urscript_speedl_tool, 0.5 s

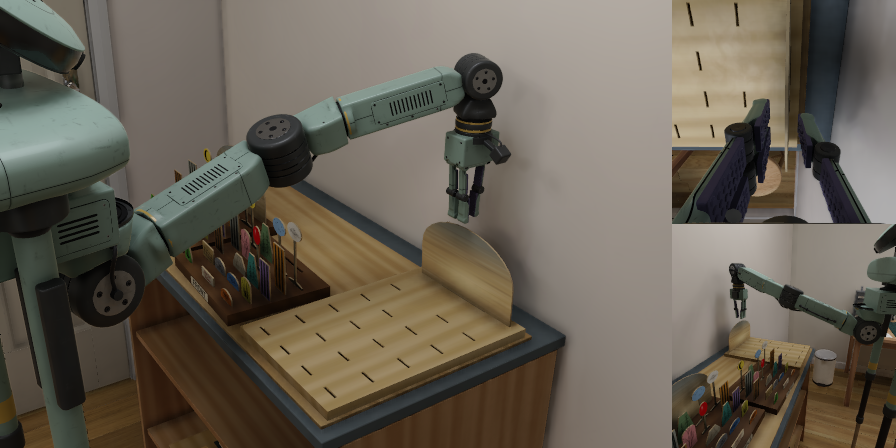R 244 568 1302, 0 100 0, 83 0 55, 24. Base. Camera 784, 0 42 91, 100 -1 0

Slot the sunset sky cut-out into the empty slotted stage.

speedl(in_tool([-0.012, 0.007, 0.020, 0.01, 0.00, 0.00]), a=5)
rq_move(204)
set_base([0.000, 0.000, 0.000])
